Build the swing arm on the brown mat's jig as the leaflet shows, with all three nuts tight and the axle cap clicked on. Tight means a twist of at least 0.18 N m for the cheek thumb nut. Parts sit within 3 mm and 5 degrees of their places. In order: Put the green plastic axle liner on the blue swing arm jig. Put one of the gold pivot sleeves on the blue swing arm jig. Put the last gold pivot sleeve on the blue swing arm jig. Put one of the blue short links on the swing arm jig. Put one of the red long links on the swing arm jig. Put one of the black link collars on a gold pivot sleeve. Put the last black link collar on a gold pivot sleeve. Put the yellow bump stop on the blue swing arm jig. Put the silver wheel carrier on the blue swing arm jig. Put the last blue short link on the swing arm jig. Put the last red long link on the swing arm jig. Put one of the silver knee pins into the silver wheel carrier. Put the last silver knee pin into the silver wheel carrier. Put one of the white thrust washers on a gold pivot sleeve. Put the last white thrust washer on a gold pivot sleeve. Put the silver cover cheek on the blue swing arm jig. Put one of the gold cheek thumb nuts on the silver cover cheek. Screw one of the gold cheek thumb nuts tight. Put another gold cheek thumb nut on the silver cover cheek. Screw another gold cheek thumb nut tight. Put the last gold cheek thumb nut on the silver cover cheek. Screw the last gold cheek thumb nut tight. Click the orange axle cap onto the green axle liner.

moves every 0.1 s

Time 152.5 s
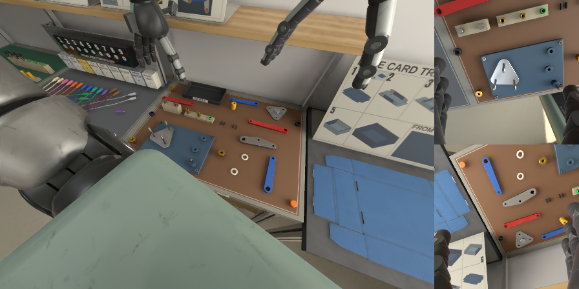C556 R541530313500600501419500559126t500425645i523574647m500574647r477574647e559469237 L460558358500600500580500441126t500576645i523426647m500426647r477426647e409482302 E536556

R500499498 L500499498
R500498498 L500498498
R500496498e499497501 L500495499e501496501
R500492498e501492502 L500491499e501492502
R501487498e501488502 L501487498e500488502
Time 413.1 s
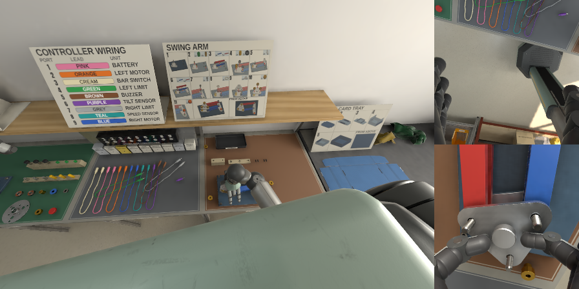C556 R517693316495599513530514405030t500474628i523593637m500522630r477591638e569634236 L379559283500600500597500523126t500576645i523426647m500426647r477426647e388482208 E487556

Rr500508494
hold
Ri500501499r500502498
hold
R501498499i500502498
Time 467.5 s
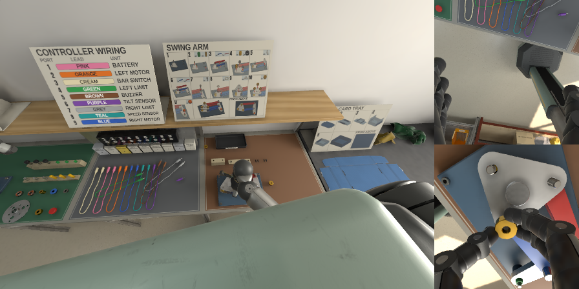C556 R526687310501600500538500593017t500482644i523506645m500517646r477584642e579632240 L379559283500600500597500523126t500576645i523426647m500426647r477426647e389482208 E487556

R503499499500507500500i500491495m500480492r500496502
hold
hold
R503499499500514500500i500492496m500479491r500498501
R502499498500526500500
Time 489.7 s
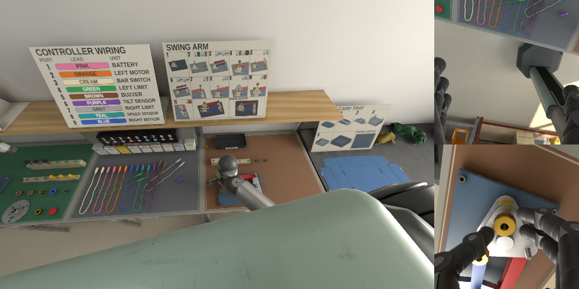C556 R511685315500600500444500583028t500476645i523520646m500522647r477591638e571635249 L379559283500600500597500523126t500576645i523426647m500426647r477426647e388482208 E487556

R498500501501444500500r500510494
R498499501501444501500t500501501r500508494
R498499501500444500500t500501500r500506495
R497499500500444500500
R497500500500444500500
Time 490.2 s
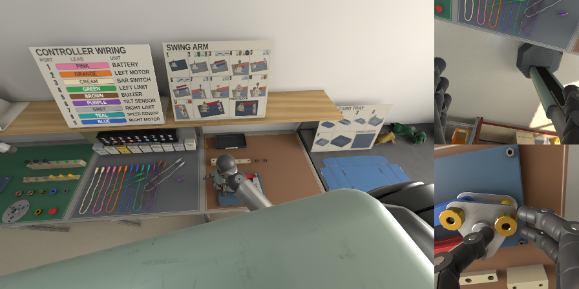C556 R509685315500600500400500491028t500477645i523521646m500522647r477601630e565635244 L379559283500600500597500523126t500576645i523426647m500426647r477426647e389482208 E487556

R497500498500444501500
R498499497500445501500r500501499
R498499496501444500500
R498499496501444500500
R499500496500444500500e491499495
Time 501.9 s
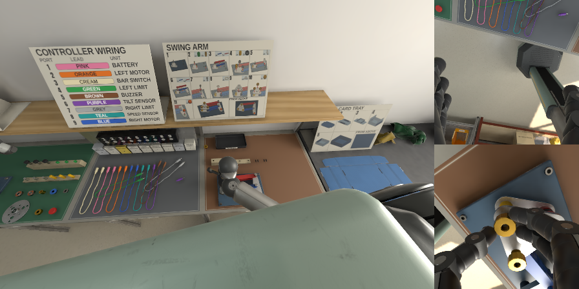C556 R511686313500600500526500597021t500479645i523512646m500518646r477581644e574634256 L379559283500600500597500523126t500576645i523426647m500426647r477426647e388482208 E487556

R502500503501443500500t500499499i500504499m500504500
R501500503501443500500t500498499i500504500m500502500
R500500503500444501500i500502500
R499499503500444501500t500499500r500503499e490501491
R498500502501444500500t500500501i500505501m500500501r500511493
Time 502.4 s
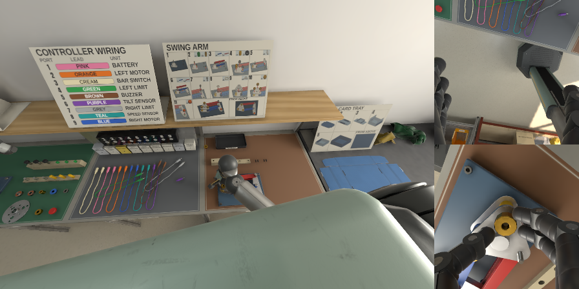C556 R510686315500600500427500569025t500478644i523516645m500521646r477584643e570635249 L379559283500600500597500523126t500576645i523426647m500426647r477426647e388482208 E487556

R497500501501444500500t500500501m500501501r500511493
R497499500500444500500i500505501r500513490
R498499500500444501500t500499501r500514490
R498500499500444501500r500511492
R497500498501444500500
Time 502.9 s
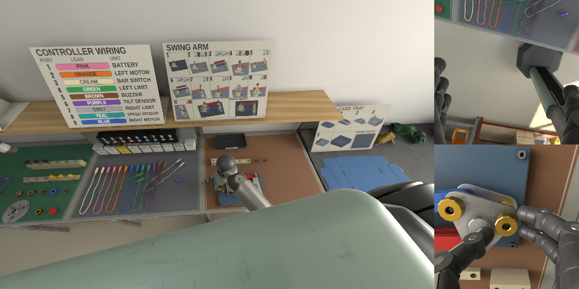C556 R508686315500600500405500470027t500477645i523521646m500521647r477600632e564635244 L379559283500600500597500523126t500576645i523426647m500426647r477426647e388482208 E487556

R497499498501444500500r500504496
R498499497500444500500r500503497
R499500496500444500500
R499500496500444501500r500503498
R500499496500444501500
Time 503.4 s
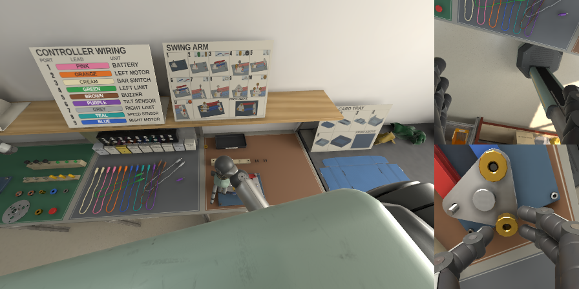C556 R507686314499600500480500402027t500476645i523521646m500521647r477600631e558635239 L379559283500600500597500523126t500576645i523426647m500426647r477426647e388482208 E487556

R501500495501445500500r500503497
R502501495501448500500r500502498e494500497
R502501497500468500500e497500499
R501500499500489500500
hold
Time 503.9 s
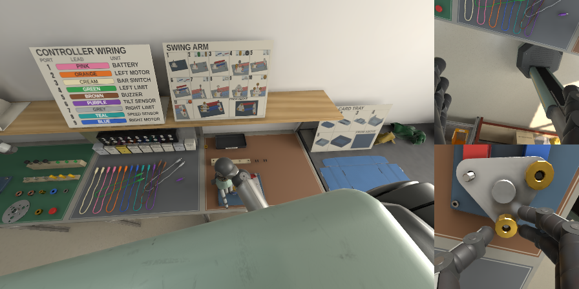C556 R507687312500600500540500408027t500476645i523521646m500521647r477603629e555635238 L379559283500600500597500523126t500576645i523426647m500426647r477426647e389482208 E487556

hold
Rt500502500i500499500m500498500
Rt500506500i500496500m500495500
Rm500495500
R501499499500501500500t500506500i500496500m500495500
Rt500506500i500496501m500500499
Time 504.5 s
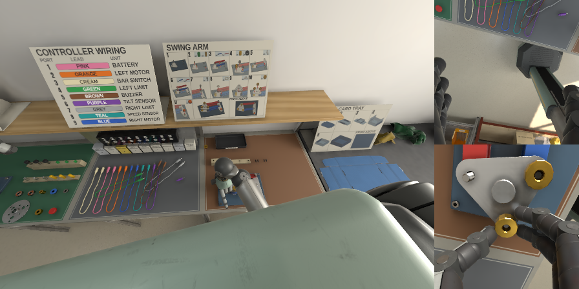C556 R507686312500600500539500408019t500481646i523517646m500518647r477603629e555635238 L379559283500600500597500523126t500576645i523426647m500426647r477426647e389482208 E487556

Rt500500499i500496500m500500499
R501500499500501500500t500500499i500495500
R501500499500505500500i500494500
R501499501500524501500
R501499503500545501500t500506498i500497498m500496499r500499501
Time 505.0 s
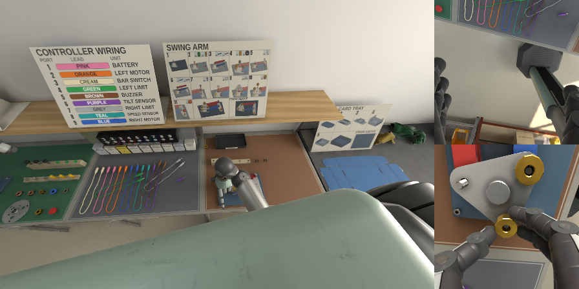C556 R507686313499600500514500401020t500480645i523511647m500519646r477603629e556635238 L379559283500600500597500523126t500576645i523426647m500426647r477426647e389482208 E487556

R501500503500554500500t500516493i500491495m500489496r500495504
R501500504500555500500t500525488i500484492m500482493r500494505
R502499503500556500500t500526487i500482491m500480492r500494505
R503499502500556500500r500494505
R503499502500556500500r500494505
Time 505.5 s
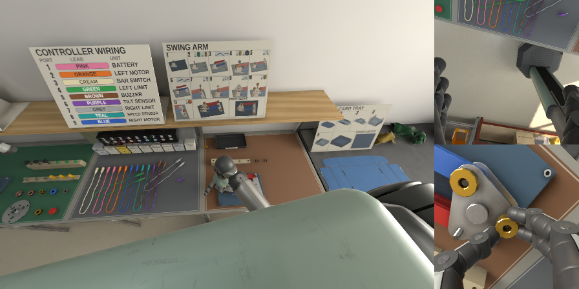C556 R508687315500600500421500439015t500484644i523510646m500517646r477595636e562635241 L379559283500600500597500523126t500576645i523426647m500426647r477426647e388482208 E487556

R504498501500556500500r500493505
R504499501500555500500r500493504
R504499500500556500500
R504498499500556500500r500495503e512500510
R504499499500556500500r500493504e512499511
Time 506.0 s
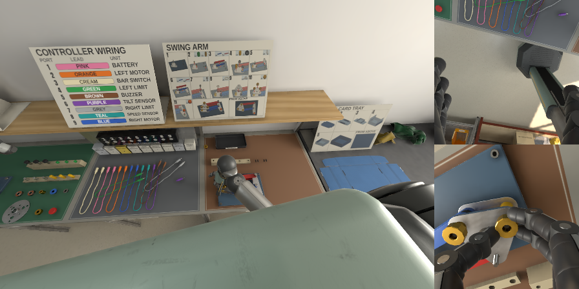C556 R510687315500600500408500539015t500484644i523510646m500517646r477586641e567635246 L379559283500600500597500523126t500576645i523426647m500426647r477426647e388482208 E487556

R504499498500556500500e510499511
R503498498500555500500e509499511
R503498498500556500500
R502499497500556500500
R502499497500556500500
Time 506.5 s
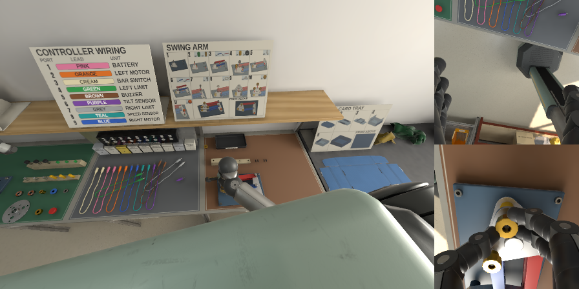C556 R511687313500600501489499599015t500484644i523510646m500517646r477581644e572635251 L379559283500600500597500523126t500576645i523426647m500426647r477426647e388482208 E487556

R501498497500556500500
R500499497500556500500e506498519
R500499498500556500500
R499498498500556501500
R499498498499552501500
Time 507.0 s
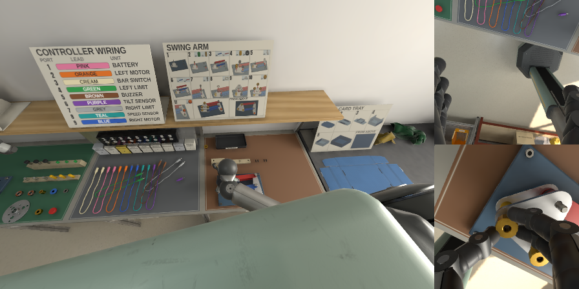C556 R510687312499600501581500559015t500484644i523510646m500517646r477581644e576633260 L379559283500600500597500523126t500576645i523426647m500426647r477426647e389482208 E487556

R500498499499533500500
hold
hold
hold
Rt500513495i500491496m500490496r500499500
R503498501500495500500t500500499i500499500m500499500r500499500
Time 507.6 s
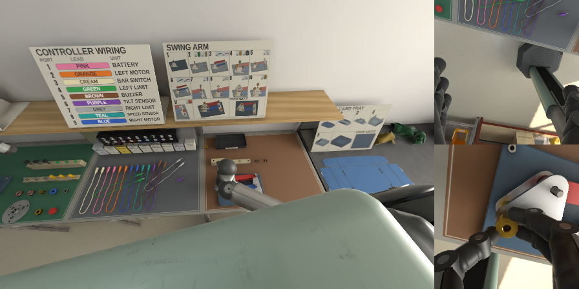C556 R510687311500600501591500542015t500484644i523510646m500517646r477580644e576633262 L379559283500600500597500523126t500576645i523426647m500426647r477426647e389482208 E487556

R504498502500475500500t500499500i500501500m500501500r500501500
R504497502500454500500r500501500e499502490
R504497503500445501500t500501500i500501500m500501500e497502487
R503499503500444501500t500501499i500501500m500501500
R502499503501444501500t500499499i500504499m500504500
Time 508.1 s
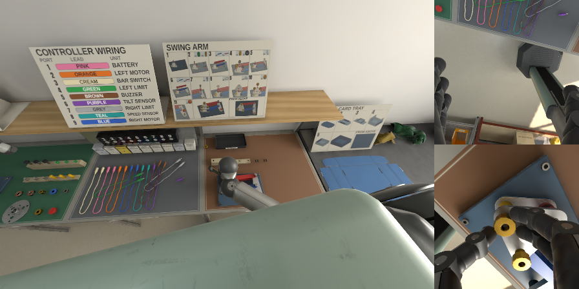C556 R511686313500600500536500593021t500479645i523513646m500518646r477581644e574634257 L379559283500600500597500523126t500576645i523426647m500426647r477426647e388482208 E487556

R502499503501443500500t500499499m500503500
R501500503501444500500t500499499i500502500m500501500
R500500503500444501500m500499500
R499500503500444500500i500501500m500499500r500503499
R498499502501444500500t500499500i500504500m500500501r500510494
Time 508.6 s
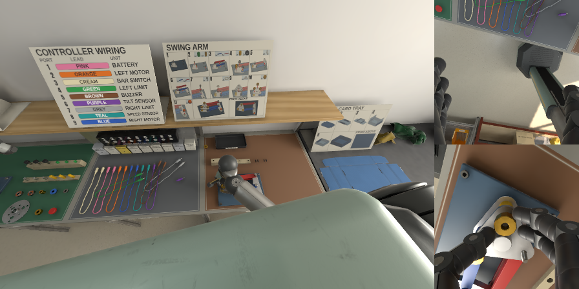C556 R510686315500600500435500576024t500478644i523515646m500520646r477582644e570635249 L379559283500600500597500523126t500576645i523426647m500426647r477426647e388482208 E487556

R498499501501445501500t500499501i500506501r500511493
R498499501500444501500m500501500r500509494
R497500500500443500500t500499501m500501500r500512491
R497500499501444500500r500510492
R497500498501445501500r500508493e493500495
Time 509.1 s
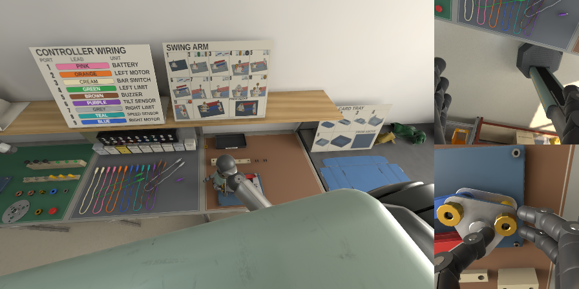C556 R509686315500600500402500480026t500477645i523521647m500521647r477598633e564635244 L379559283500600500597500523126t500576645i523426647m500426647r477426647e389482208 E487556

R498499497500445500500
R498499497500444500500
R499500496500443500500
R499500496500445501500
R500499496501444501500
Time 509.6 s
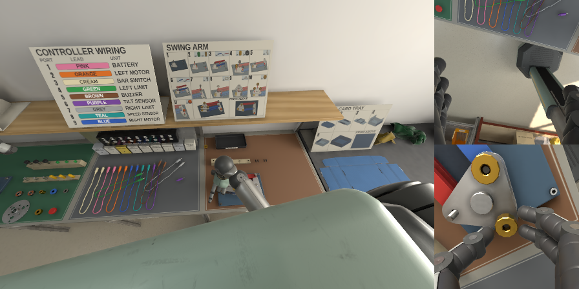C556 R507686314500600500470500405026t500477645i523521647m500521647r477602629e559635240 L379559283500600500597500523126t500576645i523426647m500426647r477426647e389482208 E487556

R501500495501445500500
R502501495500448500500
R501501497500468500500
R501500499500489500500
hold
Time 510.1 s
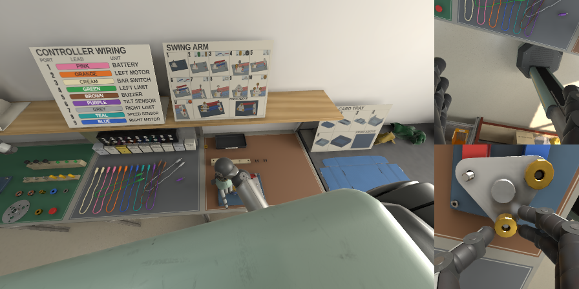C556 R507687312500600500540500408026t500477645i523521647m500521647r477602629e555635238 L379559283500600500597500523126t500576645i523426647m500426647r477426647e389482208 E487556

hold
Rt500501500i500498500m500498500
Rt500505500i500495500m500495500
R501500499501501500500i500495500
Rt500505500i500495500m500495500
Rt500502500i500495500m500500499
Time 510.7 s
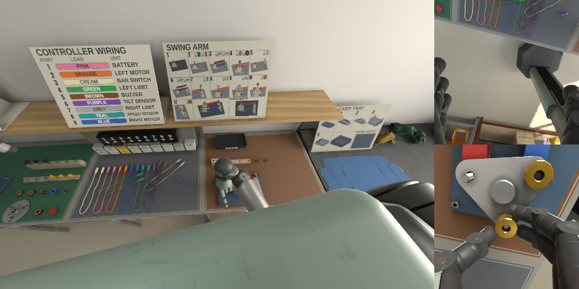C556 R507687312500600501539501408020t500480645i523516647m500518647r477602629e556635238 L379559283500600500597500523126t500576645i523426647m500426647r477426647e389482208 E487556

R501499500500501501500t500499500i500495500
Ri500495500
R501500499500504500500i500495500
R500500501500524500500t500506498i500496498m500497499r500500501
R500499503500545500500t500513496i500492496m500492498r500496504
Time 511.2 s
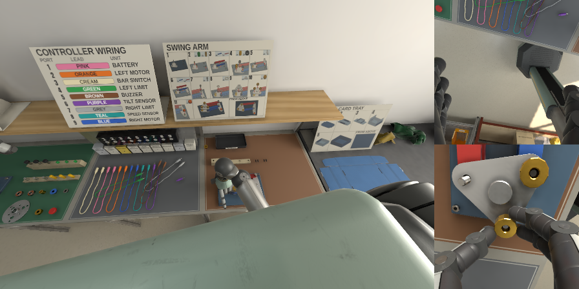C556 R507687313500600501523501403021t500480645i523511647m500519646r477603629e557635238 L379559283500600500597500523126t500576645i523426647m500426647r477426647e389482208 E487556

R501499504500554500500t500515494i500491495m500489497r500494505
R501499503500556501500t500515494i500489495m500488496r500492506
R502499503500556501500t500516493i500488494m500486495r500493505
R503499502500555500500t500518492i500486494m500485494r500493505
R504499502500556500500t500520490i500485493m500483493r500493504
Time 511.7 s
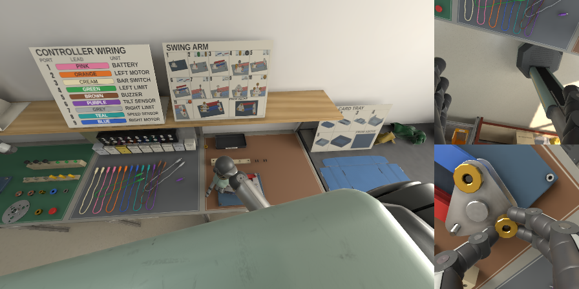C556 R508687315500600501428500431016t500483644i523510646m500517646r477593637e562635242 L379559283500600500597500523126t500576645i523426647m500426647r477426647e388482208 E487556

R504499502499556500500r500493504e511500510
R504499501499556500500r500493504
R504499500500555500500t500520491r500493504
R504499500500555500500r500493504
R504498499500556500500r500493503
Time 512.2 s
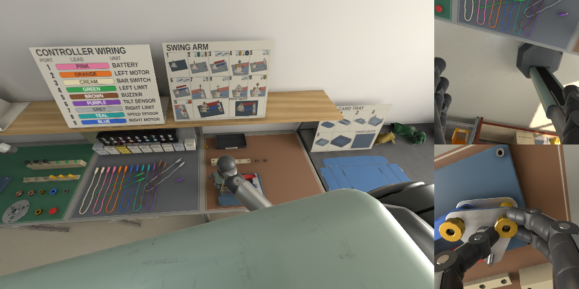C556 R509687315500600500404500529015t500483644i523510646m500516645r477582643e567635246 L379559283500600500597500523126t500576645i523426647m500426647r477426647e388482208 E487556

R504499498500556500500
R504499498500556500500
R503498497500556500500
R503499497500556500500
R502499497500556500500e508499516
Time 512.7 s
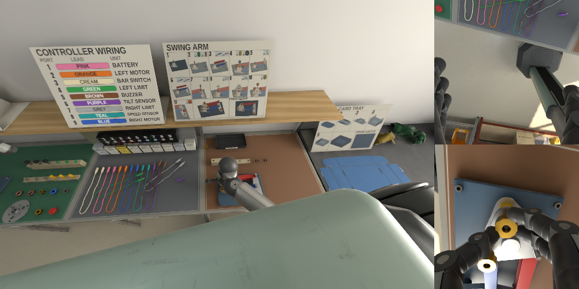C556 R511687314500600501479499598015t500483644i523510646m500516645r477577645e572634251 L379559283500600500597500523126t500576645i523426647m500426647r477426647e388482208 E487556

R501498497500556500500
R500499497500556500500
R500499497500556501500
R499498497500556501500
R499498498499552500500e502497521
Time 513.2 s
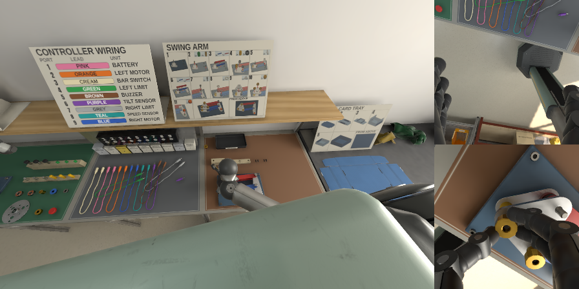C556 R510687312499600501575500566015t500483644i523509646m500517645r477577645e575633259 L379559283500600500597500523126t500576645i523426647m500426647r477426647e389482208 E487556

R500498499499532500500
hold
Ri500487494
R502499500500500500500
Rt500516493i500490496m500487495
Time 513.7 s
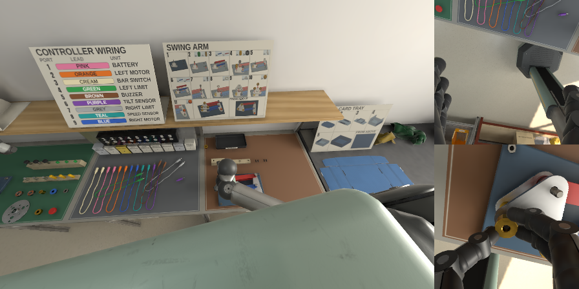C556 R510687311500600501591500542015t500483644i523509645m500516645r477577645e576633263 L379559283500600500597500523126t500576645i523426647m500426647r477426647e389482208 E487556

Rt500505498i500497499m500496499
R502498500500495500500t500499500i500501500m500501500
R503498501500475500500
R504497502500454500500m500501500
R504498502500444500500t500501500i500501500m500501500
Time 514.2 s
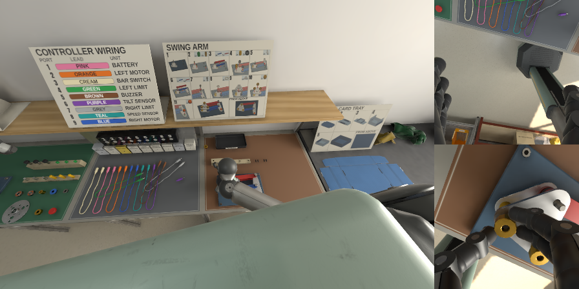C556 R510686312500600500570500571021t500479645i523512646m500518646r477577645e575633260 L379559283500600500597500523126t500576645i523426647m500426647r477426647e389482208 E487556

R504499502501443501500t500499499i500503499m500503500r500502499
R502499503501443501500t500498499i500504499m500504500
R501499504501443500500t500498499i500504499m500502500e493502488
R500500504500442500500i500502500m500499500e492501490
R500500503500442501500t500499500i500505501m500499500r500510495e491501488
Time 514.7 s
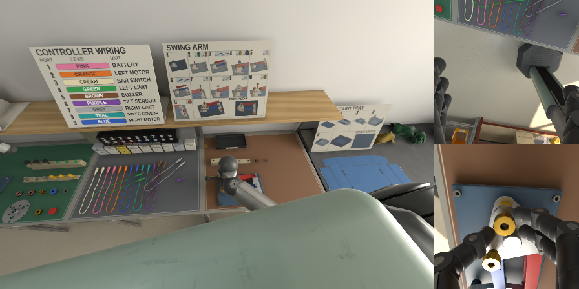C556 R511686314500600500470500595025t500478644i523516645m500521646r477579644e572635252 L379559283500600500597500523126t500576645i523426647m500426647r477426647e388482208 E487556

R499500502501444501500i500505501r500511494
R498499502501443500500t500500501m500501501r500513493
R498499501501443500500i500503501r500511493
R498499500500444500500t500500501r500510493
R497500500500444500500r500509493
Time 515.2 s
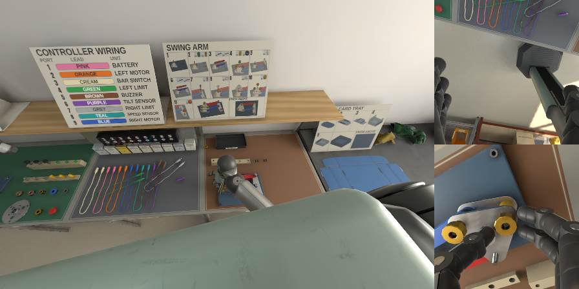C556 R509686315500600500402500519026t500477645i523521647m500521647r477596635e567635246 L379559283500600500597500523126t500576645i523426647m500426647r477426647e388482208 E487556

R497500499500443501500
R497500498501444501500r500504497
R498501498501447500500
R499501498500467500500
R501500499500488500500t500499500
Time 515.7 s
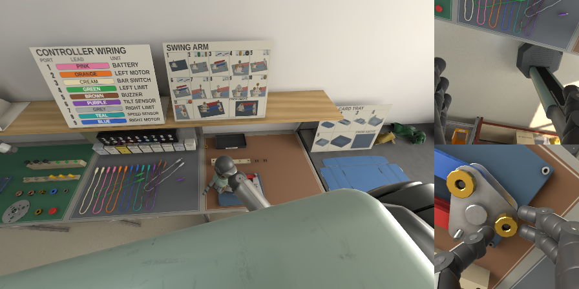C556 R508687315500600500426500432026t500477645i523521647m500521647r477603629e562635242 L379559283500600500597500523126t500576645i523426647m500426647r477426647e388482208 E487556

hold
hold
Rt500503500i500498500m500498500
R500500499501501500500t500506500i500495500m500495500
R500500499501502500500i500495500m500495500
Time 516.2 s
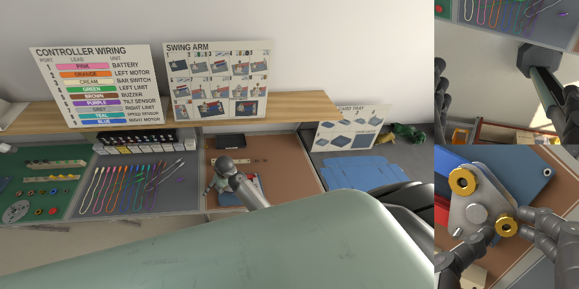C556 R507687315500600501427501431023t500479645i523520647m500520647r477603629e563635242 L379559283500600500597500523126t500576645i523426647m500426647r477426647e388482208 E487556

Rt500506500i500495500m500495500
Rt500501500i500495500m500495500
Ri500495500m500499500
R501499499500501500500i500494500m500500499
R502500499500505500500t500507498i500497499m500495498
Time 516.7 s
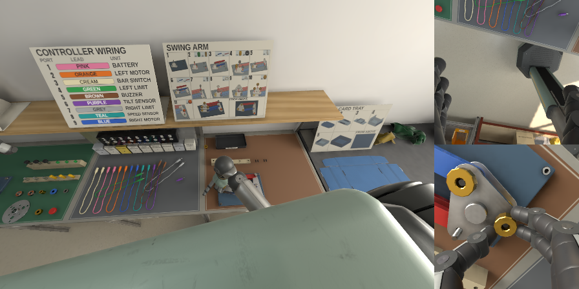C556 R507687315500600501426501433019t500480646i523513647m500517647r477603629e563635242 L379559283500600500597500523126t500576645i523426647m500426647r477426647e389482208 E487556

R503500500500523500500t500516494i500491496m500488496r500497502
R504499501500543500500t500519492i500489495m500485495r500494505
R505499501500553501500t500519492i500489495m500485495r500494505
R505499499500554501500t500520491i500487494m500483494r500494505
R505499498500554500500t500518492i500488495m500485494r500494505e510500511
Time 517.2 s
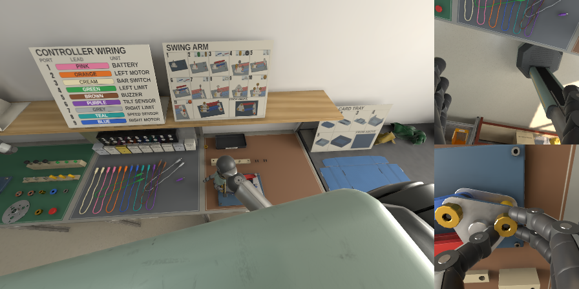C556 R509687315500600501400500501014t500484645i523512646m500515647r477596635e566635245 L379559283500600500597500523126t500576645i523426647m500426647r477426647e388482207 E487556

R504499498500551500500t500517492i500489495r500493505e510500512
R503499498500532500500t500518491i500488494m500483493r500493504e505500507
Rt500520490i500486493m500481492r500496503
R500499500500502500500t500522489i500485493m500480491r500495503
Rr500495503
